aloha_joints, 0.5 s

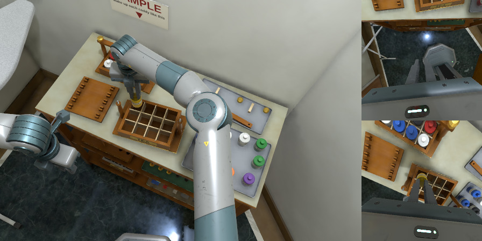R joints 102 0 -110 58 -69 80 -127, 719 40 140, -1 0 -100, 0 -100 0, 14. L joints 111 45 -87 137 -68 91 -100, 393 182 247, 0 0 -100, -23 -97 0, 17. Torso joints 658. Base. Camera 175 -137 1087, 43 0 -90, 7 -100 3
[1.931, 0.777, -1.522, 2.399, -1.179, 1.586, -1.740, 0.13, 1.777, 0.006, -1.926, 1.009, -1.203, 1.395, -2.208, 0.11, 0.658, 0.000, 0.000, 0.000]

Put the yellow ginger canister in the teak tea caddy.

[1.931, 0.778, -1.521, 2.399, -1.179, 1.585, -1.740, 0.13, 1.767, -0.005, -1.927, 0.997, -1.210, 1.385, -2.208, 0.00, 0.659, 0.000, 0.000, 0.001]
